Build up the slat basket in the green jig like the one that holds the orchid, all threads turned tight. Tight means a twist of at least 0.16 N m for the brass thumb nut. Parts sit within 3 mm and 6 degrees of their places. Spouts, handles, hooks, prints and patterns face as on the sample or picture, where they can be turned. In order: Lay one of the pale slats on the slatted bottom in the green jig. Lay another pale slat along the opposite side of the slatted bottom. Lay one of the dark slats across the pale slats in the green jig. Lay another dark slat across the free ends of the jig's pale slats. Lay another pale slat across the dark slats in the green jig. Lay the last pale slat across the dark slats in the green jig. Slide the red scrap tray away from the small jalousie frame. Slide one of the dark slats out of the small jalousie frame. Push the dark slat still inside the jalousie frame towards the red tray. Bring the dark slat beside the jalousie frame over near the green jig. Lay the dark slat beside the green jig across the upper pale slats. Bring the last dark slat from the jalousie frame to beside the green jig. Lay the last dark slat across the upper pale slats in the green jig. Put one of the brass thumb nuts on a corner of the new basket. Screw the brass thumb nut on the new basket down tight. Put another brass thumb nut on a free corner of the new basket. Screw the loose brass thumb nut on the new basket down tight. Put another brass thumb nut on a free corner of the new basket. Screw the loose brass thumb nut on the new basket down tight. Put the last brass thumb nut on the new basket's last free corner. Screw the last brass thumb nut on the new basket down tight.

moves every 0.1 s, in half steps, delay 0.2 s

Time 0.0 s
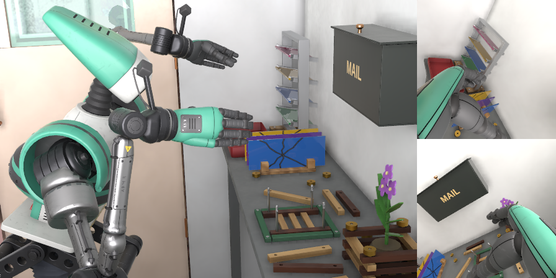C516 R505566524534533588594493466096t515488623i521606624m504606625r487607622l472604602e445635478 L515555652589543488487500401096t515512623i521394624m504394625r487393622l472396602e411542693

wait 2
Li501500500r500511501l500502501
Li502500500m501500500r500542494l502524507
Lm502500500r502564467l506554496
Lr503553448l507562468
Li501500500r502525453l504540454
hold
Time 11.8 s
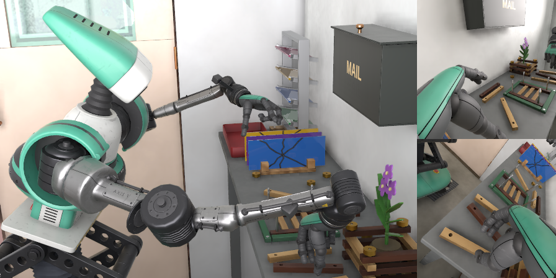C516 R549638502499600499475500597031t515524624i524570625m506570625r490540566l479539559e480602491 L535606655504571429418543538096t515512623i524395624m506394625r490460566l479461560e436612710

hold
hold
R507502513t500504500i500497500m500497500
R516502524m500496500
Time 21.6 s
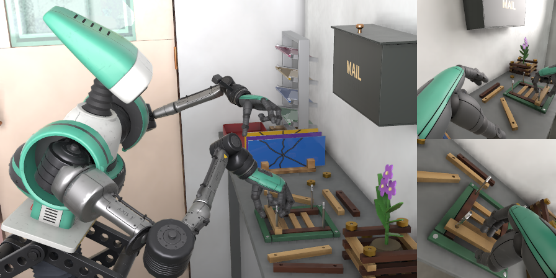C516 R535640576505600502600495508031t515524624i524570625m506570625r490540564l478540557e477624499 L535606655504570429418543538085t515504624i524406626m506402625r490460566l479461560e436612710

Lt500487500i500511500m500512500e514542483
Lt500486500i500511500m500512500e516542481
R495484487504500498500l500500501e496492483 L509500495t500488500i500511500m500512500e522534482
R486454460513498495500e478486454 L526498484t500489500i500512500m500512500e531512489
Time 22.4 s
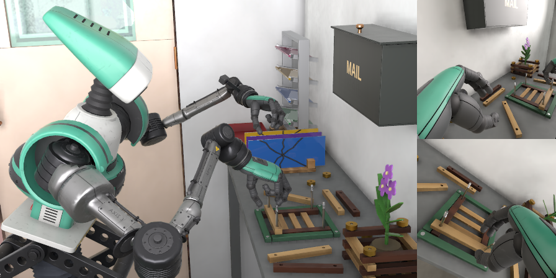C516 R531627564511598514599488509031t515523624i524570625m506570625r490540566l479539559e469621486 L544607650502571429418542539030t515477624i524433626m506431625r490460566l479461560e449619706

R468436415521494490500 L594524443529480509500t500501500
R468436413523494490500 L587526434537472510500t500496499i500503499m500504499r500500499l500499499
R468436413523496490500 L581530427543468510500t500498500i500500499m500501500r500499500l500499500
R468436415521496490500 L576534421543464510500
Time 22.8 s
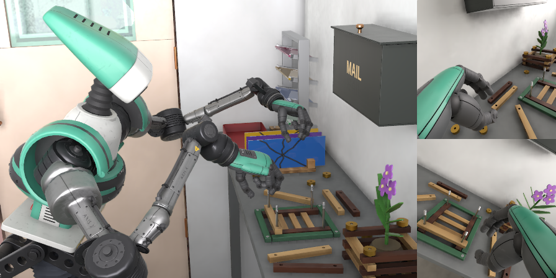C516 R525613547517594530597479510031t515523624i524570625m506570625r490540566l479539560e450616469 L564613640503583444411528536025t515474624i524435626m507434625r490460566l479461560e468614698

R471440421519496492500e378428448 L564536422539462508500i500499500r500500501
R476448437517496492500e406450473 L545534430534466505500m500499500
R481454450515496493500e450514497 L530532439528470503500
R481456446515498493500e483564514 L524536440526472504500
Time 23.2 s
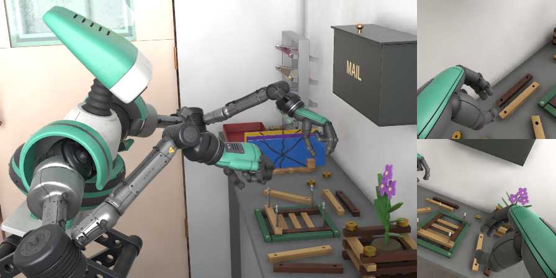C516 R519599530523586545595470509031t515523624i524570625m506570625r490540566l479539560e426604459 L578622624508596474402512516023t515472624i524435625m506434625r490460566l478460560e484612685

R479450430517498492500 L517548429527468511500
R474444417519496492500 L509552423529466513500
R470440417521496490500 L504544440525472510500
R471444425519496492500 L499536468517482508500
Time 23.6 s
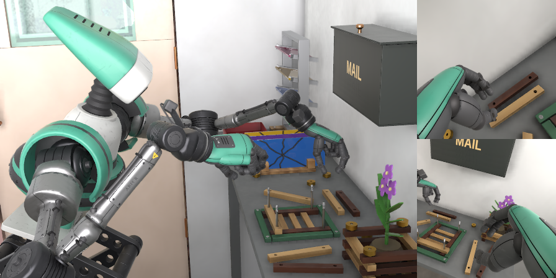C516 R515590518527580554593464507032t515523624i524570625m506570625r490540566l479539560e423619463 L581631612504600492400504498023t515472624i524435625m506434625r490460567l478460560e494611669

R479458444515498493500 L499520490508492505500
R487472465508498497500 L500508498
R494486483504498498500
hold
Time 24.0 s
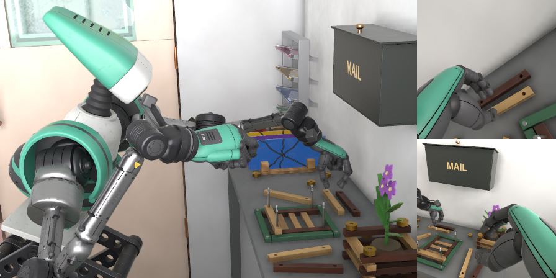C516 R510580506530572563591459504032t515523624i524570625m506570625r490540566l479539560e424624465 L581635608501600500401501490023t515472624i524435625m506434625r490460567l478460560e497611662

hold
hold
L498512500t500501500i500499500m500499500
L498528500
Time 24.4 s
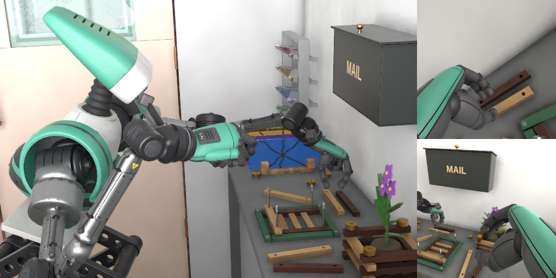C516 R510580505530571564591458505032t515523624i524570625m506570625r490540566l479539560e425624465 L582636608501600500401501490023t515472624i524435625m506434625r490460567l478460560e497611662

L498540500
L498544500500500502500t500497500i500501500m500503500
L498538498t500497499i500499500m500501499r500500499
L498526500t501493498i500502500m500503499r500500498l500500498
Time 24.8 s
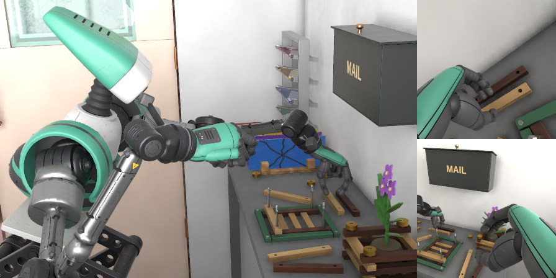C516 R510580505529571564591458505032t515523624i524570625m506570625r490540566l479539560e425624465 L581643608500600500401500490024t515473624i524434625m506434625r490460567l478460560e495614662

L498514500t500499500i500503500m500502500r500500499l500501500
Lt500498500i500501500m500500501
Lt500495499i500501499m500501500r500500498l501500499
Lt501490497i499502499m500503499r500500497l501499497
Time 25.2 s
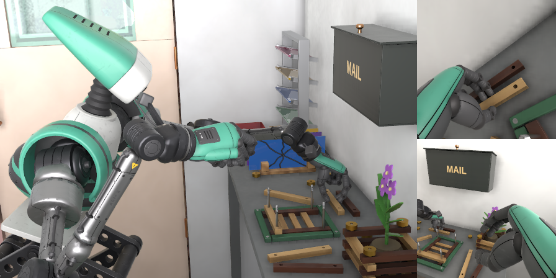C516 R510580505530571564591458505032t515523624i524570625m506570625r490540566l479539560e425624465 L581646608501600500401501490017t515469624i524436625m506438624r490460565l478461559e495615662

hold
Li500502500r500500497l501499497
Lt500493498i500502500r500500497
Ll500500498
Lr500499497l500500498
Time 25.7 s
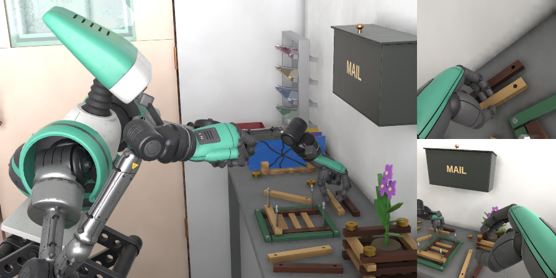C516 R510580505529571564591458505032t515523624i524570625m506570625r490540566l479539560e425624465 L581646608501600500401501490014t516467623i523437624m506438624r490460562l479460556e495615663

hold
Lt500492498r500499497l500499498
hold
L500502500
L500486500t500494499r500499499l500499498
L499466494m500502500
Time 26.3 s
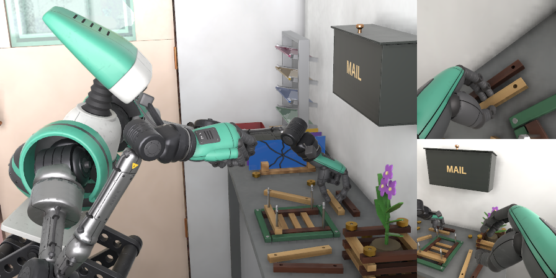C516 R510580505530571564591458505032t515523624i524570625m506570625r490540566l479539560e425624465 L581646608501600500401501490014t515467623i523437625m506438624r490459557l478459552e495615662

L487440473498502500500m500504499e511472489
L471426449r499499499
L459430428500502500500m499505499
L452448417
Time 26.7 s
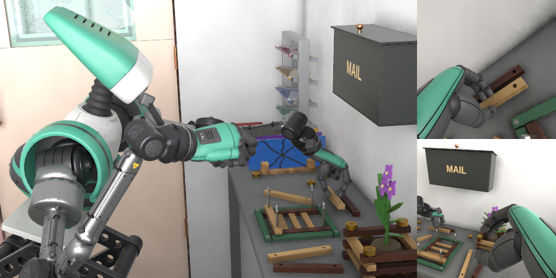C516 R510580505529571564591458505032t515523624i524570625m506570625r490540566l479539560e424624465 L579638604500600499400500490014t515467624i523437625m507437625r490458556l478458551e497611660

L452458415500502502500
L455462419i500503500
L464476438
L476492459i500503499l500500501
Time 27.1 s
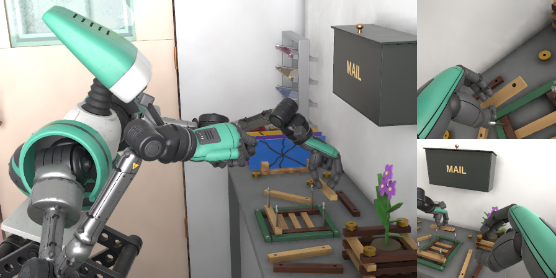C516 R510580505529571564591458505032t515523624i524570625m506570625r490540566l479539560e424624466 L568626585500600499400500492014t515467624i523437625m506438625r489457556l478458551e500608650

L490500481i500502499
L497500494
Lt503494499m500506498l501500500
hold
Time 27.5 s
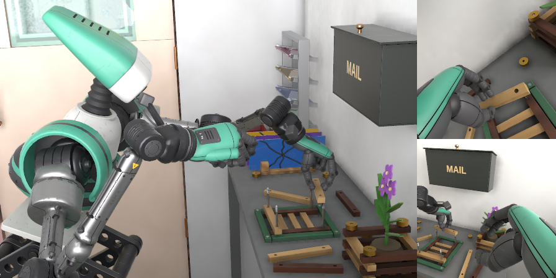C516 R510580505529571564591458505032t515523624i524570625m506570625r490540566l479539560e424624466 L566625579500600499400500492014t513467624i524438624m506437625r489457556l478458551e500607646

L498498500502498500500e502492502
L496498498506484499500
L495496493509470495500e507478473
L495500493506476497500t502493498m500505499
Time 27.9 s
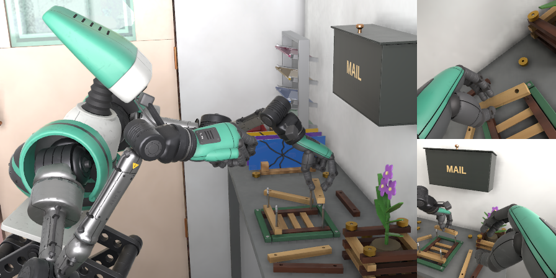C516 R510580505529571564591458505032t515523624i524570625m506570625r490540566l479539560e424624465 L565625579500600500400500490015t514467624i524439624m506437625r489457556l478458551e501606645

L496506498t500496499i500501500m500501500r500500501e502486496
L500512502t499501501i500500501m500500501r501502510l501503509
Lt499501502i500501501m500502501
L500504502500500500500t499501502i500502501m500503501
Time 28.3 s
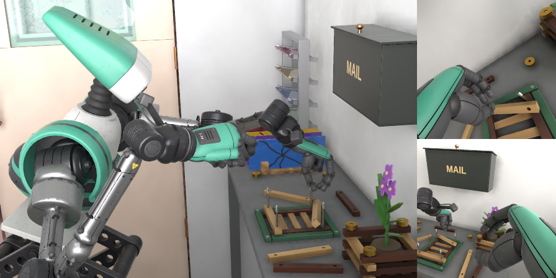C516 R510580505529571564591458505032t515523624i524570625m506570625r490540566l479539560e424624465 L564625578501600504403502477004t516460623i523440624m506443624r490458556l478458551e501603643

Lt500498501i500504501m500504501l500500502
Lt500499500i500501500m500499500
L500508500498516500500t500509500i500495500m500491500
L502520502498536502500t500515500i500488500m500485500
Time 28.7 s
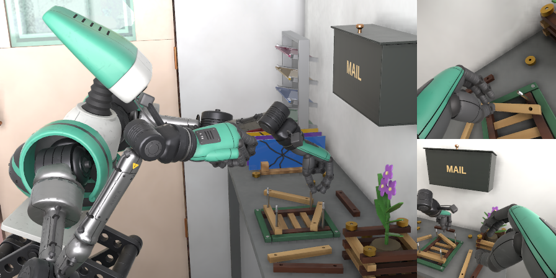C516 R510580505529571564591458505032t515523624i524570625m506570625r490540566l479539560e424624466 L565626578501600504403502477002t515461625i523442626m506446625r490459566l479461560e501603643

L504530504498550502500t500514500i500489500m500487500
L504532504496556502500
L502534502496552502500
L502534502496542502500
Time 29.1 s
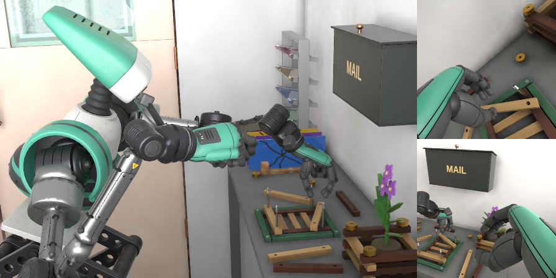C516 R510580505529571564591458505032t515523624i524570625m506570625r490540566l479539560e424624466 L565631579501600503400501504027t515474625i523432626m506432625r490459566l479461560e500608652

L500536500498526502500t500501500
L500536500t500499500i500501500m500501500
L500534500t500495500i500502500
L500528502t500499500i500501500m501500500e497506506
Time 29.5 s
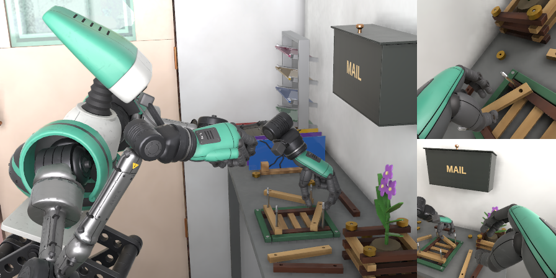C516 R510580505529571564591458505032t515523624i524570625m506570625r490540566l479539560e424624466 L566640579500600501405500530030t515476625i523430625m506430625r490459566l479461560e498612656

L500518502t500495500i500505500m500505500
Lt500495500i500505500
Li500505500
L498500500t500495500i500505500m500505500
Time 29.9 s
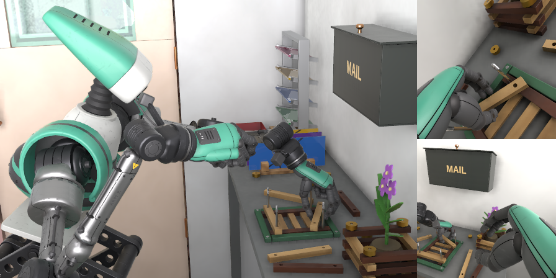C516 R510580505529571564591458505032t515523624i524570625m506570625r490540566l479539560e424624465 L566644579500600500405500530021t515471625i523435626m506434625r490459566l479461560e497613657

Lt500495500i500505500m500505500
Lt500500499i500501500m500505500
Lt500497499i500502499m500501499
Lt501492497i499504498m500502498r500500499l500500499
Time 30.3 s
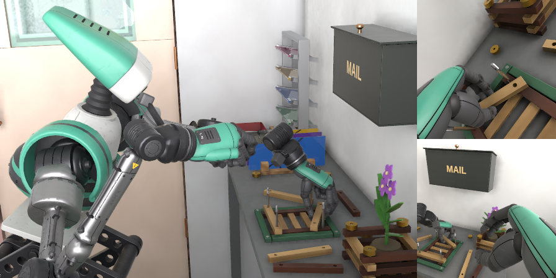C516 R510580505529571564591458505032t515523624i524570625m506570625r490540566l479539560e424624465 L566644579500600500404500530015t515468625i524438626m506438626r490459566l479461560e497613657

Lt501487496i499505498m500503498r500500497l501500497
Lt501487496i499505498
Lt501488497r500500497
Lt501489497i499506498m500505498r500500497l501500497
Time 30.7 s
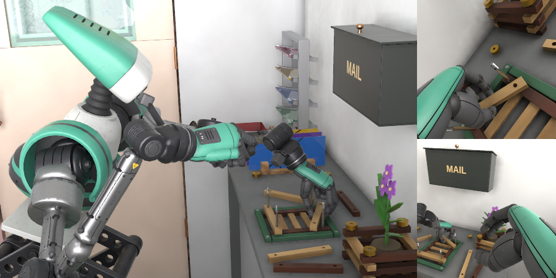C516 R510580505529571564591458505032t515523624i524570625m506570625r490540566l479539560e424624465 L566644579500600500404500530014t515467624i523438625m506438625r490459564l479461558e497613657

hold
Lr499500497
Lr499500497l500500498
hold
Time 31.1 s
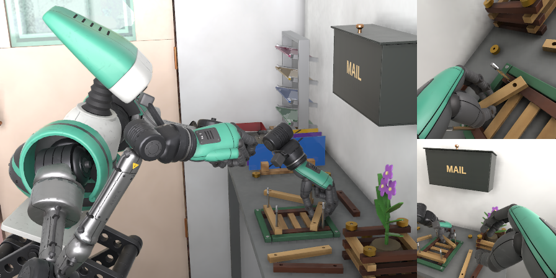C516 R510580505529571564591458505032t515523624i524570625m506570625r490540566l479539560e424624465 L566644579500600500404500530014t515467624i523438625m507438625r490460560l480461555e497613657

hold
L500488500t501491498i500506499r500499498l500499498
L500472500i500505499m499504499
L500454500t501492498
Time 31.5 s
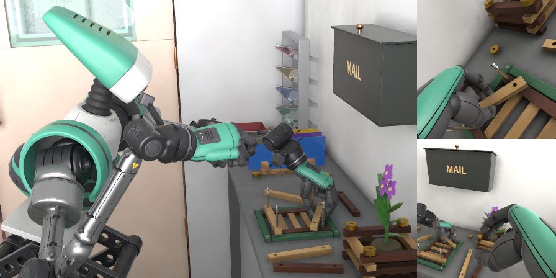C516 R510580505529571564591458505032t515523624i524570625m506570625r490540566l479539560e424624465 L566642579500600500404500530014t515467624i524438625m507438625r490459558l479460552e497613657

L498444500r500499499l500499499
L498438500i499504499
L500440500r500498499
L500448500l500499500
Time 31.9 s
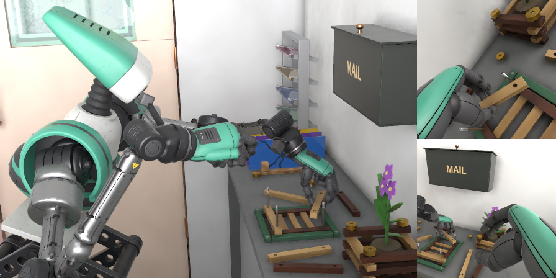C516 R510580505529571564591458505032t515523624i524570625m506570625r490540566l479539560e424624465 L565631579500600500404500530014t515467624i524438625m506438625r490458556l478459551e499609656

L500462500
L498478500500490500500
L498490500500478500500t501492498
L498496502500466500500e503490486
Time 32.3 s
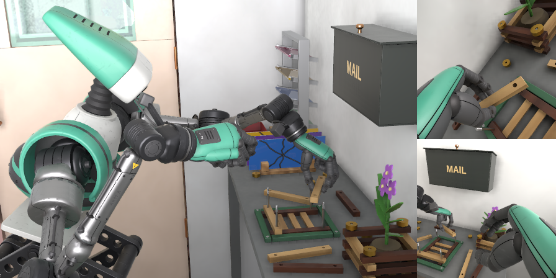C516 R510580505529571564591458505032t515523624i524570625m506570625r490540566l479539560e424624465 L565624579500600500403500525014t515467624i524438626m506438625r490457556l478458551e500605654

L498498502500454498500
L496498502500456498500
L496500500500468500500
L500500500500482500500
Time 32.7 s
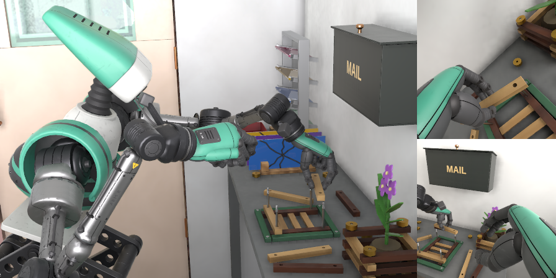C516 R510580505529571564591458505032t515523624i524570625m506570625r490540566l479539560e424624466 L565624579501600500400501499014t515467624i524438626m506438625r490457556l478458551e501604650

hold
hold
L498498500
L498500500
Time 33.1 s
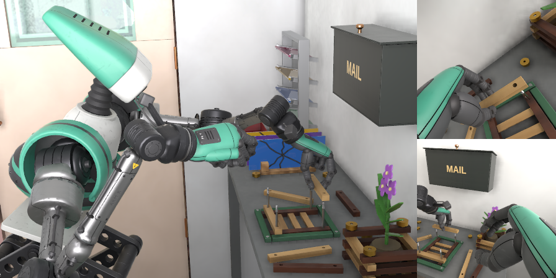C516 R510580505529571564591458505032t515523624i524570625m506570625r490540566l479539560e424624466 L565624579501600500400501491014t515467624i524438626m506438625r490457556l478458551e501604648

L498504500500498502500
L498508500
L498508500
L498508500
L498510502
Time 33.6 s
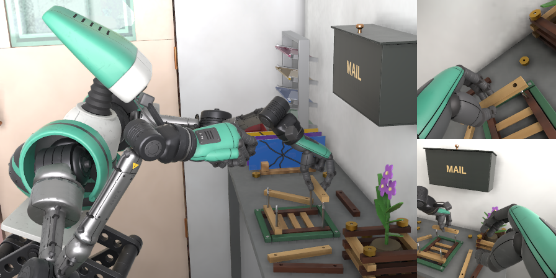C516 R510580505529571564591458505032t515523624i524570625m506570625r490540566l479539560e424624466 L565625579500600500401500490014t515467624i524438626m506438625r490457556l478458551e501604648

L498512500
L500512500
L500510500
hold
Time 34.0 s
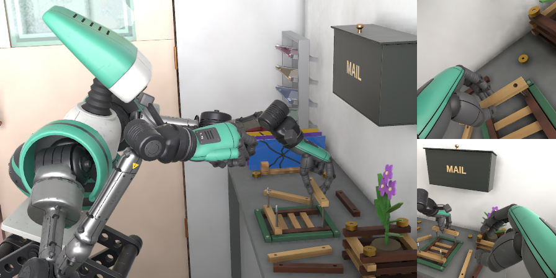C516 R510580505529571564591458505032t515523624i524570625m506570625r490540566l479539560e424624466 L564628579500600500401500490014t515467625i524438626m506438625r490457556l478458551e501606648

hold
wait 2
L502500500
L502502500
L500504502
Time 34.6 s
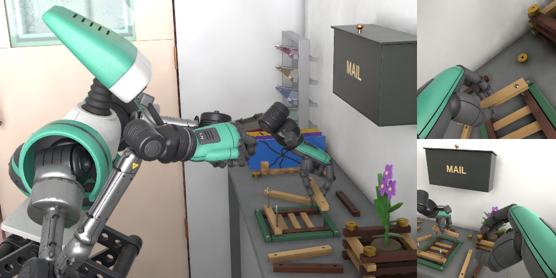C516 R510580505529571564591458505032t515523624i524570625m506570625r490540566l479539560e424624466 L565628579500600500401500490014t515467625i524438626m506438625r490457556l478458551e500606648

L500508502
L500510500
hold
L500500500
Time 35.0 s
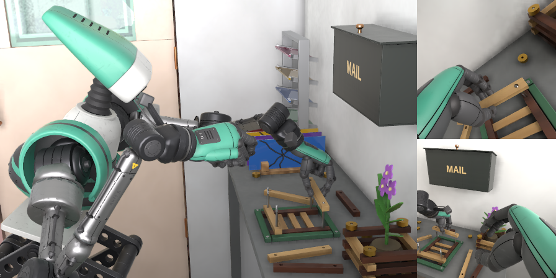C516 R510580505530571564591458505032t515523624i524570625m506570625r490540566l479539560e424624466 L565629579500600500401500490014t516467625i524438626m506439625r490457556l478458551e500606648

hold
hold
L500500502
hold
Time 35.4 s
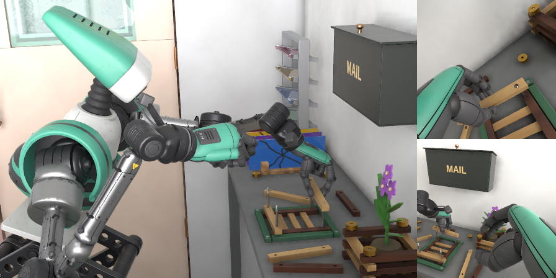C516 R510580505529571564591458505032t515523624i524570625m506570625r490540566l479539560e424624466 L565629579500600500401500490014t516467625i524438626m506438625r490457556l478458551e500606648

hold
L500488500
L500478500t499492498m500502499
L500472500500500500500
L498476500
L498484500
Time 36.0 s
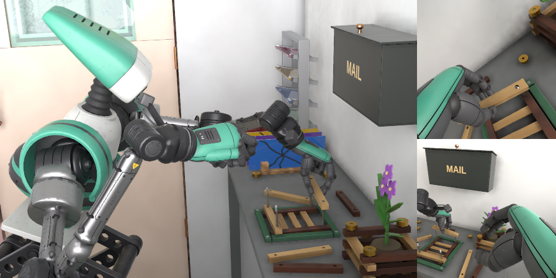C516 R510580505529571564591458505032t515523624i524570625m506570625r490540566l479539560e424624466 L565626579500600500401500490014t515468625i524438626m506438625r490457556l478458551e501605648

L500490500
Lt502492498
hold
L498498500
